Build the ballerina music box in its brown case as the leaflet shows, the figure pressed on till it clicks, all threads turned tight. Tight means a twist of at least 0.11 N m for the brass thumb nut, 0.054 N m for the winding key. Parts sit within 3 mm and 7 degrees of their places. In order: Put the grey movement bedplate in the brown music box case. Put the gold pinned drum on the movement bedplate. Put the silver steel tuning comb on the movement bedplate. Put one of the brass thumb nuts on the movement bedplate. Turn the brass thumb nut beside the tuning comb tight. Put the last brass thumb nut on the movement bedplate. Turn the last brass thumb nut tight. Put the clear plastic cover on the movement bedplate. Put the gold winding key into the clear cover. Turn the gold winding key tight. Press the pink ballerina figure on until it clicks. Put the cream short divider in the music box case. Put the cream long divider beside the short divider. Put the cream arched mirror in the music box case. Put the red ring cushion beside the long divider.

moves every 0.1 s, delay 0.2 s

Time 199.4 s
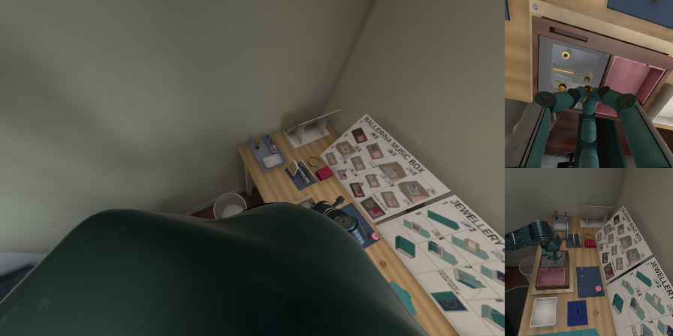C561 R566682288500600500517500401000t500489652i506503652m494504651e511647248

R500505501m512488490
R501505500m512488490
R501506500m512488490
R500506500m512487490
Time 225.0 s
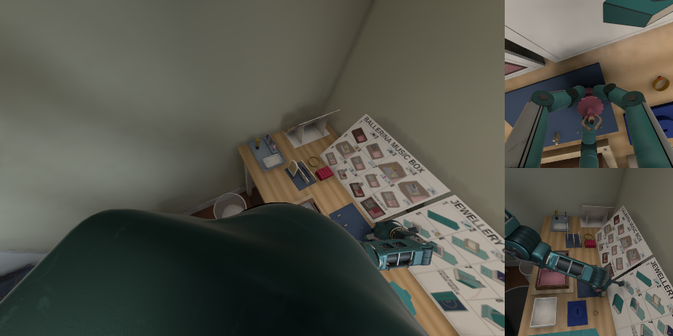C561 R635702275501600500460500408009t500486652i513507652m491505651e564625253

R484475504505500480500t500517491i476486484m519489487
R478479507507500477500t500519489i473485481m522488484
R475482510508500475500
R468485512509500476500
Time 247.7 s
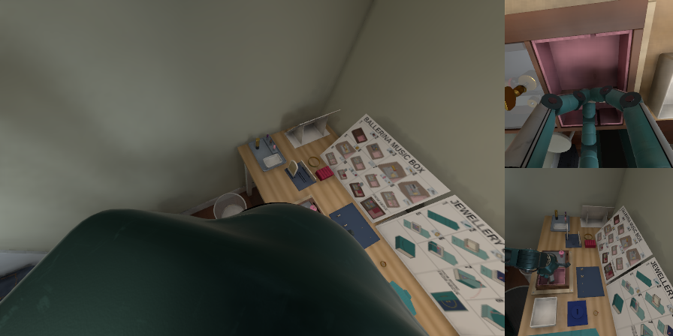C561 R570697267496600501482500402001t500496651i508504649m489506651e504647247

Ri501500500m499500500
Rt500498500i501501500m499501500
Ri502501499m499501499
Rt500497500i502501500m498501500
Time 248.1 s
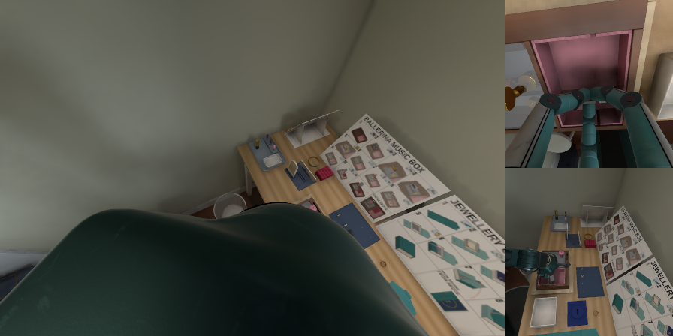C561 R570697267496600501482500402004t500494651i509505650m487507652e504647247

Ri501501500
Rt500497500i499499500m499501500
Rm501500500
Rt500495500i501500501
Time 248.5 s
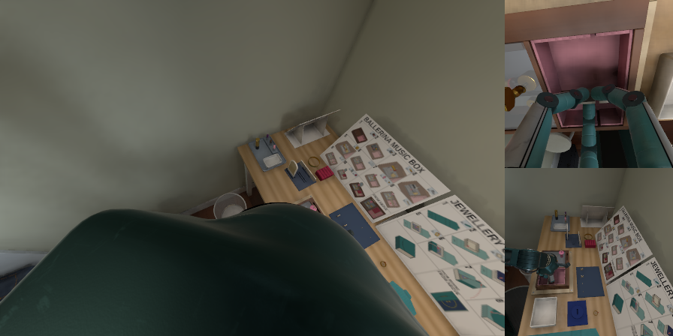C561 R570697267496600501482500402009t500491651i511506650m485508651e503647247

Rt500495501i502501502
hold
Rt500498501i502501501m500500501
Rt500498500i502501501
hold
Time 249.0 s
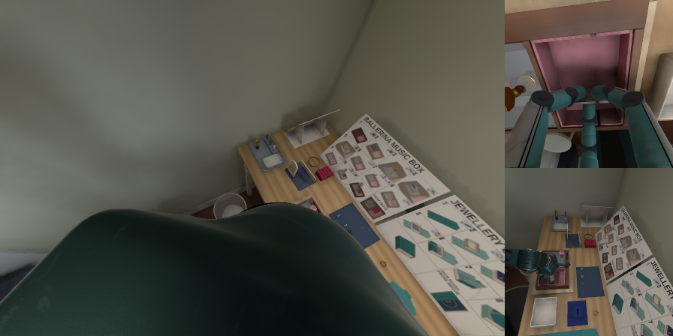C561 R570697267496600501482500402013t500485652i512507652m486508652e503647247

R502494500499499499500t500499500
R504483500498497498500i501501500
R514478500496490494500
R527482500492480489500
R536489502488473486500
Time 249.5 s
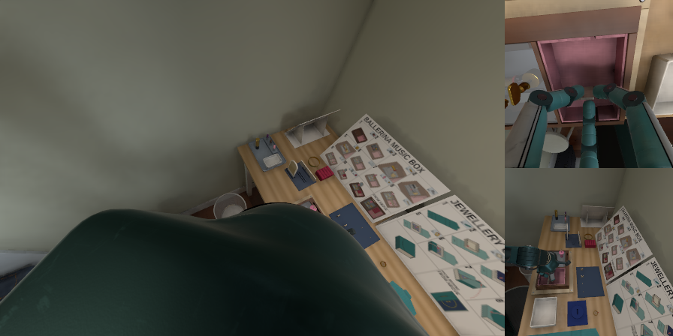C561 R571692267498600499485499401015t500484652i513508652m486508652e504647247

R540493506487470485500
R540494510488469485500
R538493514489468485500
R536492519489467486500
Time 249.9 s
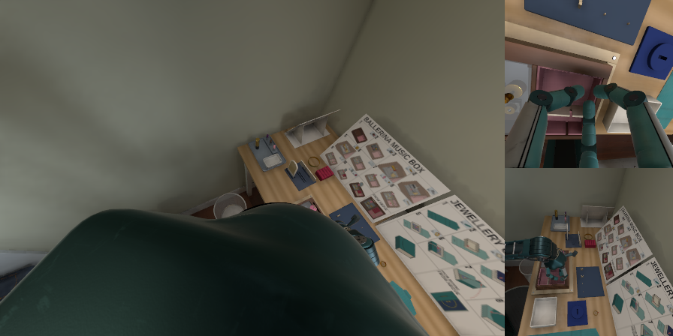C561 R587688268522597487522482404016t500484652i514508652m486508652e514647248

R534491523489467487500
R532491527489467488500
R529491530490466488500
R526490534490466489500
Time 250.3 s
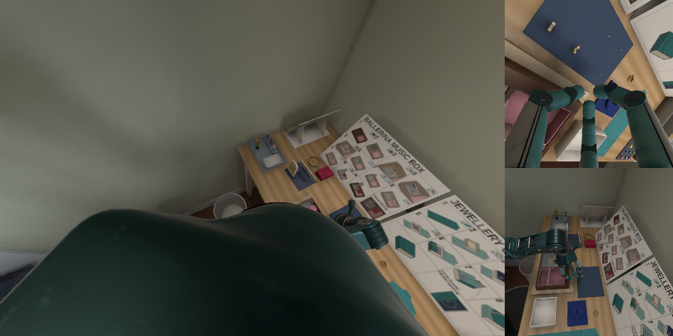C561 R603684277546588488557460428016t500484652i514508652m486508652e524645252

R522490537490466490500
R518490539490465491500
R514491541490465492500
R511491542490465493500
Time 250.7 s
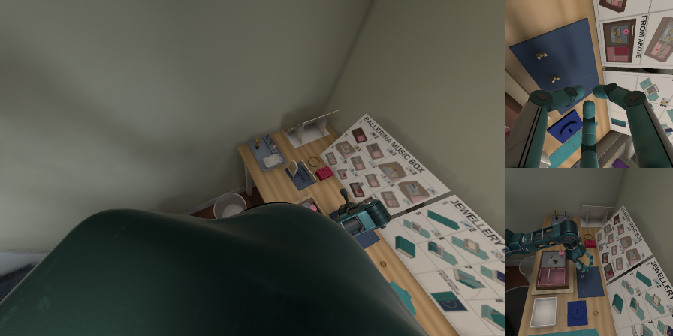C561 R613680291562579503575442468016t500484652i514508652m486508652e532643258

R507491543490465493500
R502492543489465494500
R498493543489465495500
R495494543489465496500
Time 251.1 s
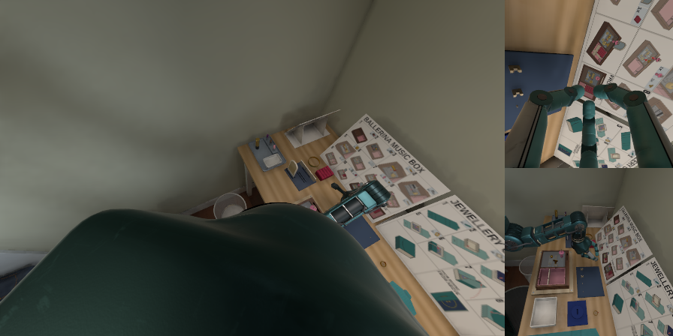C561 R617676310563574524572433516016t500484652i514508652m486508652e538639265

R491494542489465496500
R488494540488465497500
R485495538488465498500
R482496536488465498500
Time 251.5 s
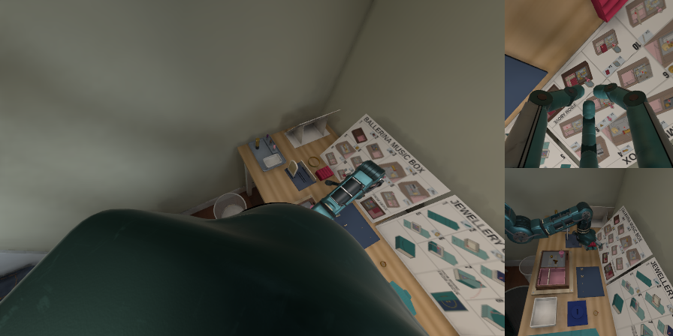C561 R614674328551576541549436559016t500484652i514508652m486508652e543635274

R479496534487465499500
R477496530486466499500
R476496527485466500500
R474496524485466500500
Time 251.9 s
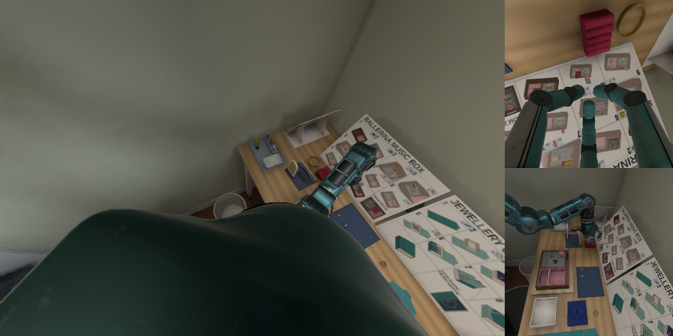C561 R606672343530583547510449585016t500484652i514508652m486508652e545629284

R474495521485467501500
R473495518484467501500
R473494515483467501500
R473494512482468502500
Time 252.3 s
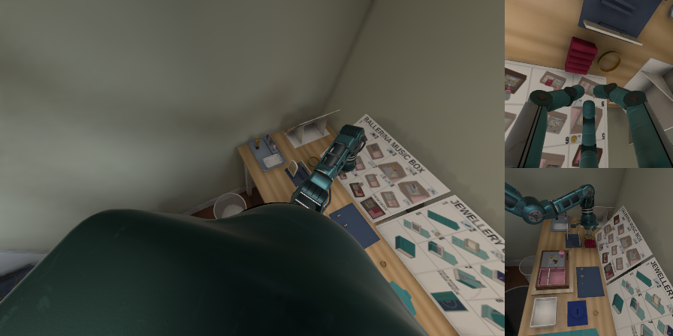C561 R595671352509593536467468589016t500484652i514508652m486508652e544623294

R474493509481468502500
R476496506482470502500
R479502504484474502500
R486504502488481501500
